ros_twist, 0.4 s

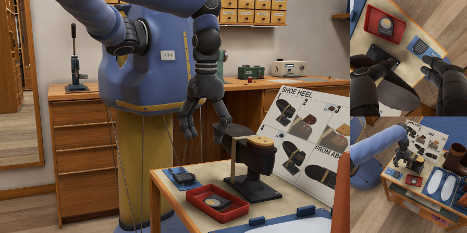R 638 -263 160, -2 0 -100, -95 -31 2, 65, tips 0 -45 176, 15 43 178, -15 43 178. Camera 1324 -863 416, -79 57 -22, 59 81 0

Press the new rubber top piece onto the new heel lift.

twist: {linear: {x: -0.092, y: -0.090, z: -0.168}, angular: {x: -0.02, y: 0.02, z: -1.26}}
gripper: {position: 0.065}
thumb: {thumb_x: 0.000, thumb_y: 0.000, thumb_z: 0.000}
index: {index_x: 0.000, index_y: 0.000, index_z: 0.000}
middle: {middle_x: 0.000, middle_y: 0.000, middle_z: 0.000}
